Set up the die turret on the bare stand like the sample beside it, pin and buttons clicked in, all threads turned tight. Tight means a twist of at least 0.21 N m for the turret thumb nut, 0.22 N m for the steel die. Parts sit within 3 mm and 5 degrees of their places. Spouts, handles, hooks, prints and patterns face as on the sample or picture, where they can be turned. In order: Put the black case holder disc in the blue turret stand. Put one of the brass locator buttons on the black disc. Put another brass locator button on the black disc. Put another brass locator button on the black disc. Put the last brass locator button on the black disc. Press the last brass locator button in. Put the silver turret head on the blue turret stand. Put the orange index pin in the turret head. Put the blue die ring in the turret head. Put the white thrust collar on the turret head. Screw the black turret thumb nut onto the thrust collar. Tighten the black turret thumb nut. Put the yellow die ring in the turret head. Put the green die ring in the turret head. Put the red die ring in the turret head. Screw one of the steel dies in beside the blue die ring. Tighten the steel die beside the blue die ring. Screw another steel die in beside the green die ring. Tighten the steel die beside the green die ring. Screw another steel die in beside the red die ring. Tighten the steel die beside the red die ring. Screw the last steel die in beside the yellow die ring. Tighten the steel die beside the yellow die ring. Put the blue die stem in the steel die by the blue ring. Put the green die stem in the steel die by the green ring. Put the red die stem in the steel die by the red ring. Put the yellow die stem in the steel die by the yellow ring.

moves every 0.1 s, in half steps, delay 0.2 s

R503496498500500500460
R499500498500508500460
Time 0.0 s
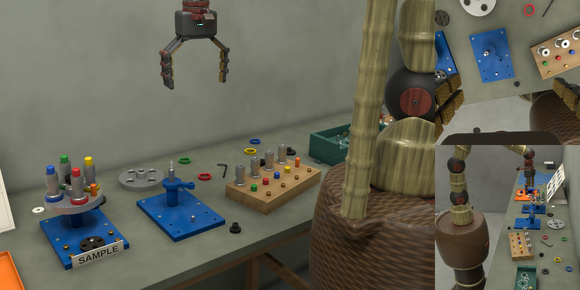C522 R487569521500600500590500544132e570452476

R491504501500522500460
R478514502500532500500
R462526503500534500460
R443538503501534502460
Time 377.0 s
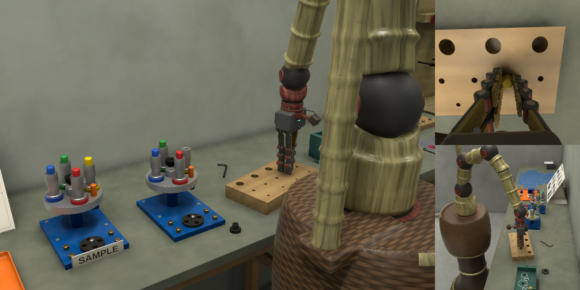C522 R554639557500600499566501575016e564479505

R501494497
R501486497
R501474497
R501458497
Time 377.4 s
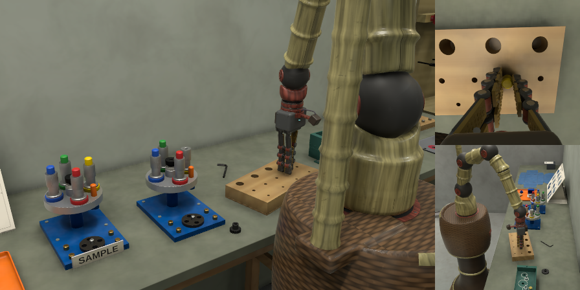C522 R554638557500600499566501575016e564479505

R498444497
R486432492
R470426486
R449428475
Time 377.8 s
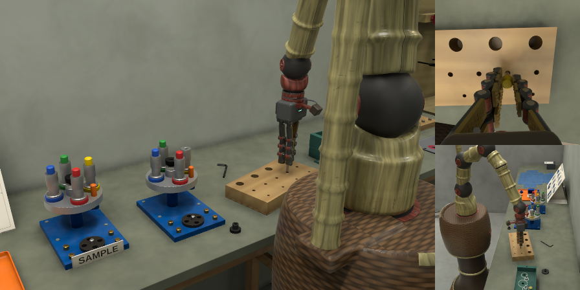C522 R554630557500600500566500575016e565475500

R432432467500502500500
R419440461
R415446459
R412452458
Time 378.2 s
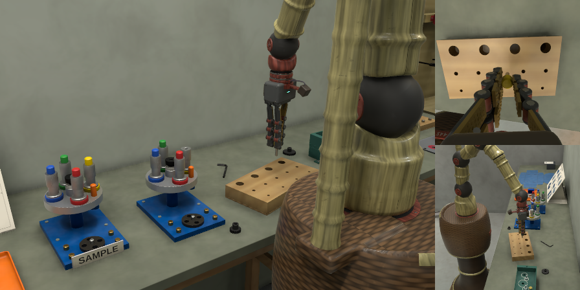C522 R542615552501600500566499575016e562466489

R412458458
R410462458
R408460459
R409460456
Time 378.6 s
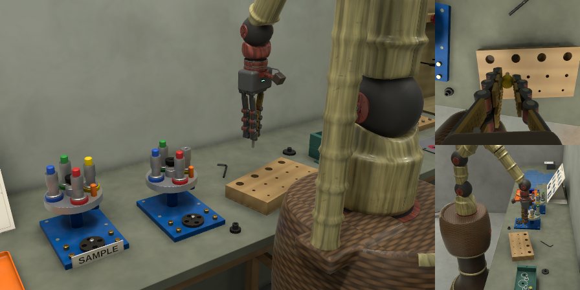C522 R523606543501600500566499575016e556461479

R409464456
R410466458
R410468458
R410474458
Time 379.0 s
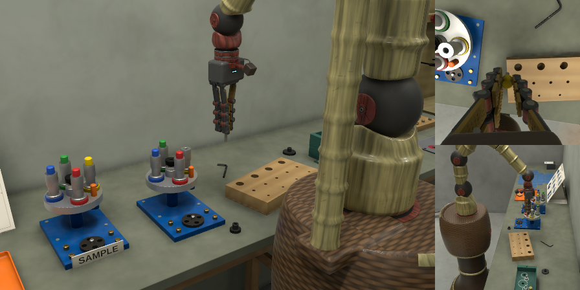C522 R504598534501600500566499575016e551459472

R413480460
R429492469
R449506475
R473518487
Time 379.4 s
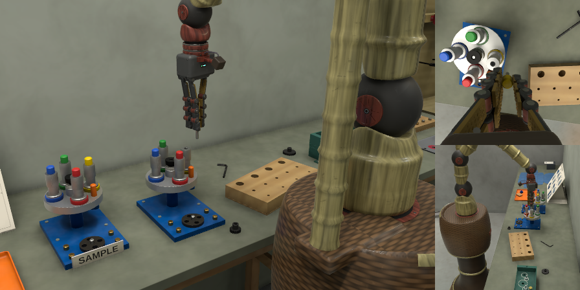C522 R483594525501600500566499575016e543459469

R492518495
R502512499
hold
hold
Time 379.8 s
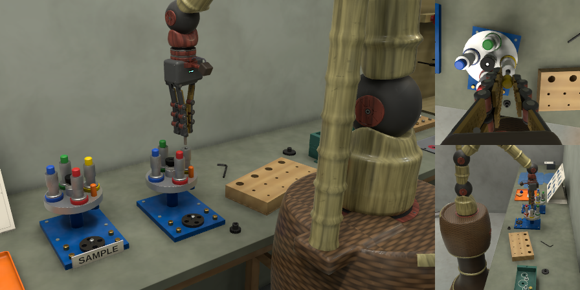C522 R479597523500600500566500575016e540461470

hold
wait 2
R506496501
hold
R506496501500502500500
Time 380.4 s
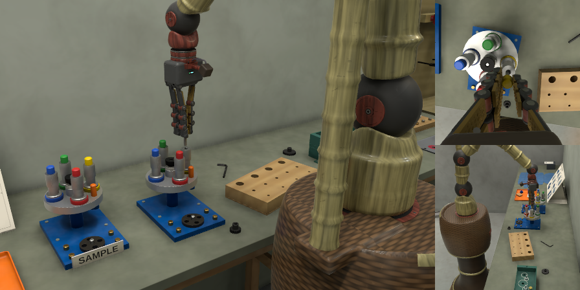C522 R479598523500600500566500575016e540461470

hold
hold
R502502499
R503506501
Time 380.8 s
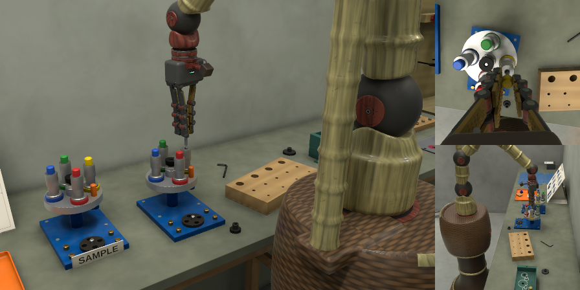C522 R480597523500600500567500574016e540461470

R504510500
R503508501
R504508500
R503510498
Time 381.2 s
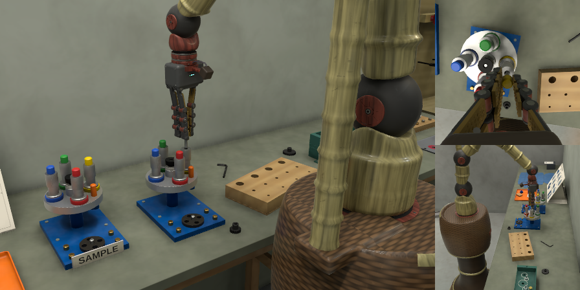C522 R480600523500600500567500574016e539461471

R503524498
R503534501
R503526501
R503510501
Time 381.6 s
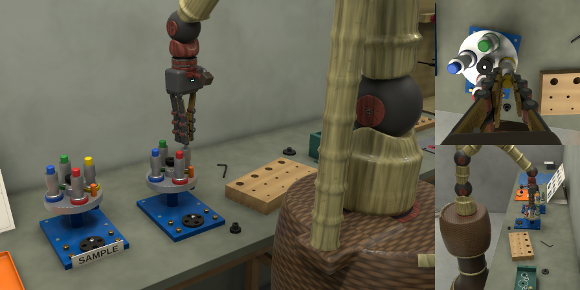C522 R480605523501600500567500574016e537464473

hold
hold
R504496500500500500540
R504498500500500500540
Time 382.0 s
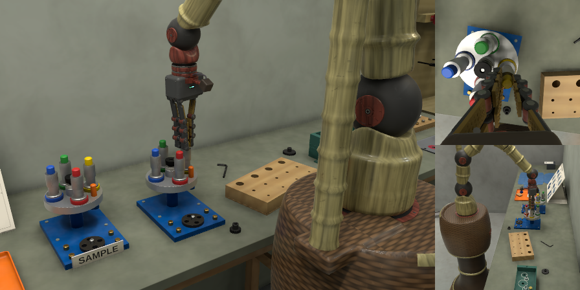C522 R480607523500600500567500574016e536464474

R504498500500500500540
R504496500500500500540
R502496499500500500540
R502496499500500500540
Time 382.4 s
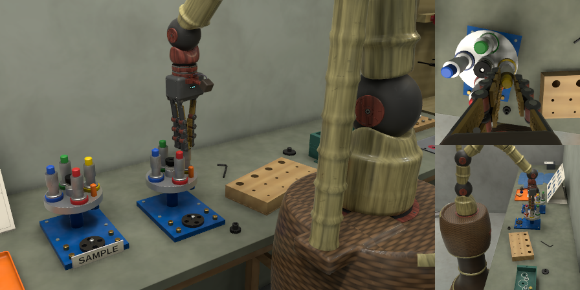C522 R480607523500600499567500574028e536464474

R502496499500500500540
R502496499501500502540
R503496501501500502540
R504498500500500500537
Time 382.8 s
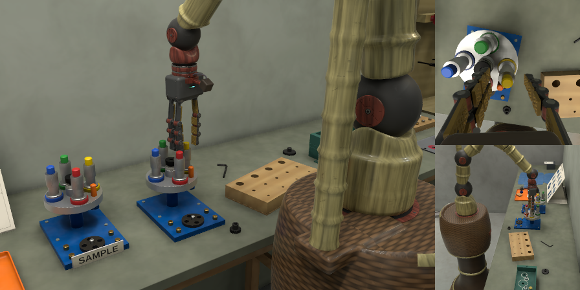C522 R480607523500600500567500574063e536464474

hold
hold
R502496499
hold
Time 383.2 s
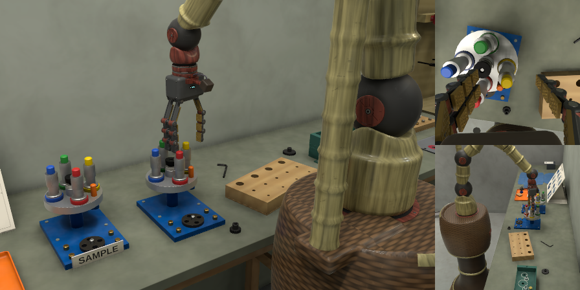C522 R480607523500600500567500574094e536464474

R502490499
R503480501
R504462500
R505440497
